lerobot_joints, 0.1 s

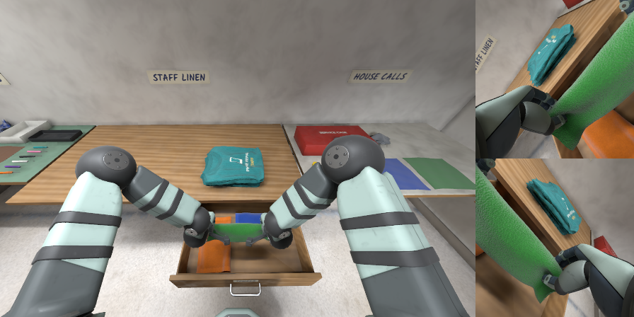R joints 118 0 30 126 39 39 22, 428 -106 893, 0 0 -100, 100 0 0, 12, tips 14 29 104, 19 54 106, 3 53 105, -11 49 103. L joints 111 11 40 124 51 42 16, 433 104 894, 1 0 -100, -100 0 -1, 7, tips 15 -31 103, 18 -51 105, 3 -51 105, -10 -49 102. Torso joints 795. Base. Head 0 42. Camera 139 -1 1535, 74 0 -67, 0 -100 0
{"right_j1.pos": 117.6, "right_j2.pos": -0.1, "right_j3.pos": 29.7, "right_j4.pos": 125.6, "right_j5.pos": 39.0, "right_j6.pos": 39.2, "right_j7.pos": 21.6, "right_grip.pos": 15, "right_thumb_x.pos": 14.1, "right_thumb_y.pos": 28.8, "right_thumb_z.pos": 103.6, "right_index_x.pos": 18.6, "right_index_y.pos": 53.8, "right_index_z.pos": 105.6, "right_middle_x.pos": 3.2, "right_middle_y.pos": 53.1, "right_middle_z.pos": 105.1, "right_ring_x.pos": -10.7, "right_ring_y.pos": 49.3, "right_ring_z.pos": 102.7, "left_j1.pos": 110.9, "left_j2.pos": 10.6, "left_j3.pos": 40.1, "left_j4.pos": 124.4, "left_j5.pos": 50.6, "left_j6.pos": 41.7, "left_j7.pos": 15.8, "left_grip.pos": 9, "left_thumb_x.pos": 14.7, "left_thumb_y.pos": -31.1, "left_thumb_z.pos": 103.3, "left_index_x.pos": 17.9, "left_index_y.pos": -51.4, "left_index_z.pos": 105.5, "left_middle_x.pos": 3.1, "left_middle_y.pos": -50.9, "left_middle_z.pos": 105.2, "left_ring_x.pos": -10.1, "left_ring_y.pos": -49.4, "left_ring_z.pos": 102.3, "t1.pos": 794.7, "forward.pos": 0.0, "left.pos": 0.0, "turn_left.pos": 0.0, "pan.pos": 0.0, "tilt.pos": 42.0}

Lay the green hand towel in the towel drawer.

{"right_j1.pos": 117.6, "right_j2.pos": -0.3, "right_j3.pos": 29.8, "right_j4.pos": 125.6, "right_j5.pos": 39.3, "right_j6.pos": 39.1, "right_j7.pos": 22.0, "right_grip.pos": 0, "right_thumb_x.pos": 15.7, "right_thumb_y.pos": 55.2, "right_thumb_z.pos": 91.4, "right_index_x.pos": 17.0, "right_index_y.pos": 35.5, "right_index_z.pos": 98.5, "right_middle_x.pos": 3.9, "right_middle_y.pos": 45.0, "right_middle_z.pos": 101.4, "right_ring_x.pos": -10.3, "right_ring_y.pos": 46.3, "right_ring_z.pos": 101.7, "left_j1.pos": 110.9, "left_j2.pos": 10.8, "left_j3.pos": 40.0, "left_j4.pos": 124.5, "left_j5.pos": 50.4, "left_j6.pos": 41.9, "left_j7.pos": 15.7, "left_grip.pos": 0, "left_thumb_x.pos": 16.2, "left_thumb_y.pos": -56.4, "left_thumb_z.pos": 91.0, "left_index_x.pos": 16.4, "left_index_y.pos": -34.3, "left_index_z.pos": 98.4, "left_middle_x.pos": 3.6, "left_middle_y.pos": -42.3, "left_middle_z.pos": 101.2, "left_ring_x.pos": -10.1, "left_ring_y.pos": -45.8, "left_ring_z.pos": 101.0, "t1.pos": 794.7, "forward.pos": -1.8, "left.pos": -45.6, "turn_left.pos": 0.0, "pan.pos": 0.1, "tilt.pos": 42.0}
